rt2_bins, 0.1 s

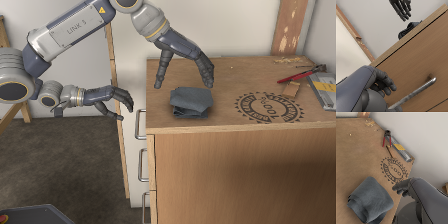R 609 -52 270, 2 1 -100, 100 2 2, 96, tips 15 -12 123, 21 106 124, 4 106 125, -13 107 122, -28 104 102. L 461 142 77, 70 -6 -71, -71 6 -70, 30, tips 15 -24 124, 21 -70 125, 4 -69 125, -13 -70 122, -27 -72 109. Base. Camera 489 -650 561, 12 84 -53, 99 -14 0

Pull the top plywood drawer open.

0 135 135 123 127 129 121 2 128 128 128 128 128 128 128 128 128 128 128 128 128 128 128 131 128 126 128 127 128 174 128 128 128 128 128 128 128 128 128 128 128 128 128 128 128 128 128 128
